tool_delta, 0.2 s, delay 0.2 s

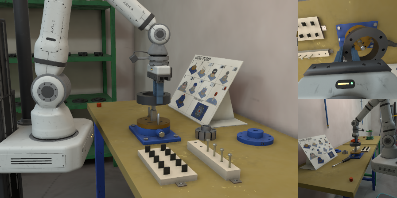R 33 223 1070, 0 100 0, -30 0 95, 23. Base. Camera 368, 0 20 98, 100 0 0

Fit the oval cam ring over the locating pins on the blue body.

R500499518497500501478 B500500500
